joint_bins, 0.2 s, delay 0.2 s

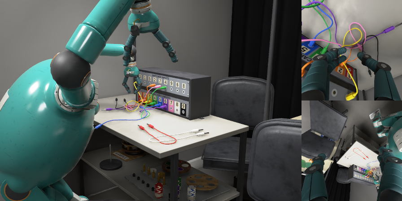R joints 108 128 -29 102 139 -116 -116, 280 -402 392, 25 25 -94, -83 55 -7, 126, tips 0 -75 146, 12 74 147, -12 74 147. L joints 128 109 -97 108 100 -86 -8, 453 460 116, 6 6 -100, -84 54 -2, 26, tips 0 22 146, 12 -21 147, -12 -21 146. Torso joints 366. Base. Camera -17 -1315 490, 30 92 -23, 95 -31 0

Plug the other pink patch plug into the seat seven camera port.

128 128 128 128 128 128 128 255 128 128 128 128 128 128 128 128 128 127 130 129 132 128 127 147 52 128 128 128 128 128 128 128 128 128 128 128 128 128
